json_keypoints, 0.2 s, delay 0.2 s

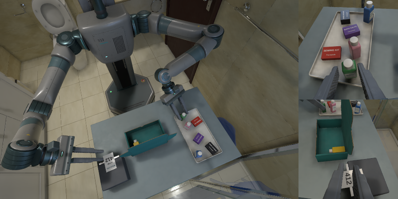R 751 -214 171, 18 65 -74, 96 -27 0, 20. L 678 235 45, 64 22 -74, 32 -95 -1, 43. Base. Camera 903 -8 797, -46 12 -88, 35 93 -6
{"right": {"points": [729.7, -291.1, 260.3, 731.7, -208.2, 171.3, 770.3, -218.9, 171.2]}, "left": {"points": [602.2, 208.2, 133.8, 688.6, 204.5, 44.8, 668.2, 264.5, 45.1]}, "base": [0.0, 0.0, 0.000]}

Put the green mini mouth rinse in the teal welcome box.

{"right": {"points": [729.9, -291.0, 260.3, 731.8, -208.1, 171.2, 770.5, -218.9, 171.1]}, "left": {"points": [602.3, 207.3, 142.0, 685.8, 211.0, 52.9, 671.3, 255.1, 53.2]}, "base": [0.0, 0.1, 0.000]}
